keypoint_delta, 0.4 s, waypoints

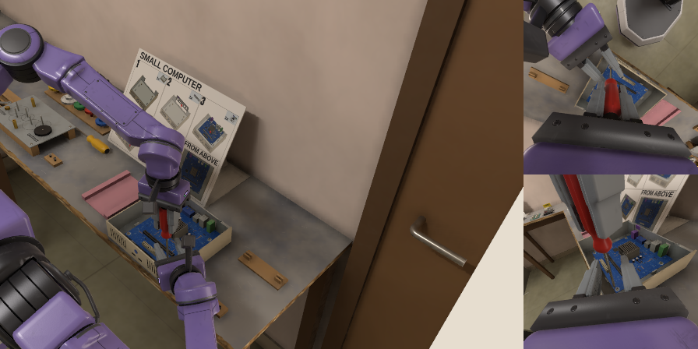R -140 885 742, -40 31 86, 91 1 42, 36. L -141 806 744, 0 100 0, -94 0 33, 24. Base. Camera 974, 5 66 75, 100 -8 0

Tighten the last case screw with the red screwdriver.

R500499500501502500501502499 L498494502519500464483500536 B500500500
